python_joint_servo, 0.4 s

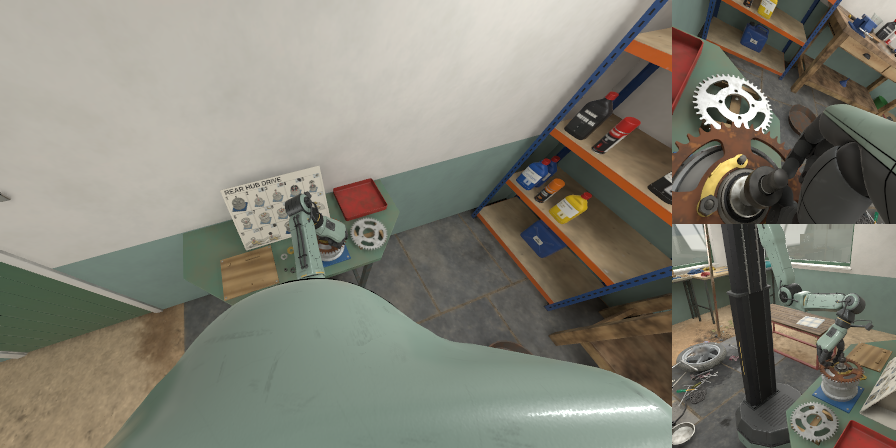R joints 1 15 86 -32 -109 100, 546 -111 145, 3 8 -100, -34 -94 -9, 1, tips 22 41 129, 24 70 131, 8 53 90, -14 49 80. Torso joints 826. Base. Head -14 58. Camera 98 -17 993, 52 -13 -85, -24 -97 0
arm.servo_j([0.017, 0.259, 1.500, -0.557, -1.908, 1.753])
arm.gripper.move(0.001)
arm.move_thumb(0.022, 0.041, 0.129)
arm.move_index(0.024, 0.070, 0.131)
arm.move_middle(0.008, 0.053, 0.090)
arm.move_ring(-0.014, 0.049, 0.080)
torso.move(0.826)
base.move(0.000, 0.000, 0.000)
head.move(-0.243, 1.006)

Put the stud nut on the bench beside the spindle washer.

arm.servo_j([0.016, 0.229, 1.544, -0.569, -1.861, 1.649])
arm.gripper.move(0.000)
arm.move_thumb(0.023, 0.046, 0.127)
arm.move_index(0.025, 0.065, 0.129)
arm.move_middle(0.008, 0.053, 0.087)
arm.move_ring(-0.014, 0.049, 0.077)
